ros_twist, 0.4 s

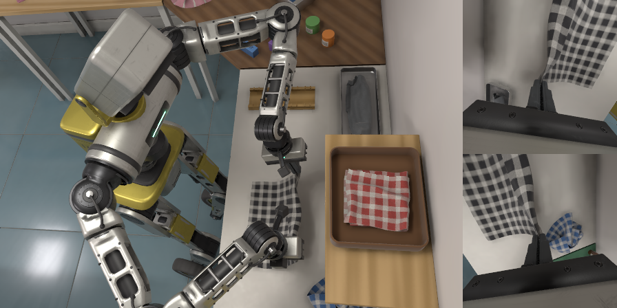R 472 -146 143, 26 14 -96, 93 23 28, 2. L 412 93 143, 29 0 -96, -93 -24 -28, 2. Base. Camera 592 -376 1222, -30 38 -88, 92 34 -17

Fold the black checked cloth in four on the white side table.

right_twist: {linear: {x: 0.002, y: 0.000, z: -0.002}, angular: {x: 0.01, y: -0.01, z: 0.00}}
right_gripper: {position: 0.002}
left_twist: {linear: {x: 0.003, y: 0.001, z: -0.001}, angular: {x: 0.00, y: -0.01, z: 0.00}}
left_gripper: {position: 0.003}
cmd_vel: {linear: {x: 0.000, y: 0.000}, angular: {z: 0.000}}
